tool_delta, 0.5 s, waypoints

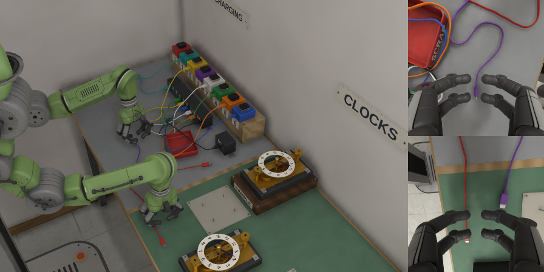R -137 1126 849, -5 99 9, 89 1 45, 16, tips 19 -16 131, 18 16 131, -18 16 131, -18 -16 131. L -252 1120 1205, 10 99 -12, -79 0 -62, 16, tips 18 16 130, 18 -16 130, -18 -16 130, -18 16 130. Base. Camera 1966, 0 68 74, 100 1 0

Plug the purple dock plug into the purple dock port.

R573570503497507515499t500500500i500500500m500500500r500500500 L500500500500500500501t499499499i500500500m500500500r500500501 B500500500
